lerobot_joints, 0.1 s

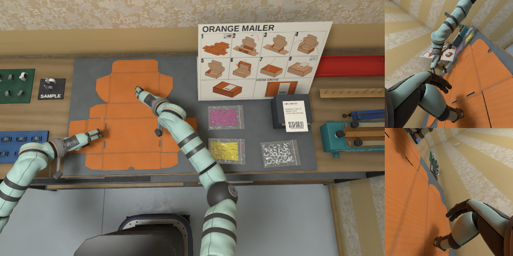R joints 49 21 -31 71 56 -42 -19, 657 -49 859, 48 9 -87, 49 80 35, 48, tips 13 9 105, 18 70 106, 4 69 105. L joints 25 40 -22 107 80 -58 -18, 497 138 859, 29 -22 -93, -43 84 -34, 47, tips 13 -10 105, 18 -70 105, 4 -69 105. Torso joints 248. Base. Camera 256 -208 1808, 28 0 -96, -2 -100 0
{"right_j1.pos": 49.0, "right_j2.pos": 21.1, "right_j3.pos": -31.1, "right_j4.pos": 71.4, "right_j5.pos": 56.2, "right_j6.pos": -42.3, "right_j7.pos": -19.4, "right_grip.pos": 59, "right_thumb_x.pos": 12.7, "right_thumb_y.pos": 9.1, "right_thumb_z.pos": 104.6, "right_index_x.pos": 17.6, "right_index_y.pos": 69.5, "right_index_z.pos": 105.5, "right_middle_x.pos": 3.6, "right_middle_y.pos": 69.3, "right_middle_z.pos": 105.4, "left_j1.pos": 24.7, "left_j2.pos": 39.9, "left_j3.pos": -22.3, "left_j4.pos": 107.0, "left_j5.pos": 80.2, "left_j6.pos": -57.7, "left_j7.pos": -18.0, "left_grip.pos": 59, "left_thumb_x.pos": 12.7, "left_thumb_y.pos": -9.6, "left_thumb_z.pos": 104.6, "left_index_x.pos": 17.6, "left_index_y.pos": -70.1, "left_index_z.pos": 105.4, "left_middle_x.pos": 3.6, "left_middle_y.pos": -69.2, "left_middle_z.pos": 105.4, "t1.pos": 247.5, "forward.pos": 0.0, "left.pos": 0.0, "turn_left.pos": 0.0}

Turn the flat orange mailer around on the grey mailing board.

{"right_j1.pos": 48.7, "right_j2.pos": 21.0, "right_j3.pos": -31.3, "right_j4.pos": 71.0, "right_j5.pos": 56.1, "right_j6.pos": -41.6, "right_j7.pos": -20.0, "right_grip.pos": 59, "right_thumb_x.pos": 12.7, "right_thumb_y.pos": 9.3, "right_thumb_z.pos": 104.6, "right_index_x.pos": 17.6, "right_index_y.pos": 69.3, "right_index_z.pos": 105.6, "right_middle_x.pos": 3.5, "right_middle_y.pos": 69.8, "right_middle_z.pos": 105.3, "left_j1.pos": 24.4, "left_j2.pos": 39.6, "left_j3.pos": -22.5, "left_j4.pos": 106.4, "left_j5.pos": 80.0, "left_j6.pos": -57.2, "left_j7.pos": -18.8, "left_grip.pos": 59, "left_thumb_x.pos": 12.9, "left_thumb_y.pos": -8.6, "left_thumb_z.pos": 104.6, "left_index_x.pos": 17.6, "left_index_y.pos": -69.8, "left_index_z.pos": 105.4, "left_middle_x.pos": 3.6, "left_middle_y.pos": -69.0, "left_middle_z.pos": 105.4, "t1.pos": 247.5, "forward.pos": -0.1, "left.pos": 0.0, "turn_left.pos": 0.0}
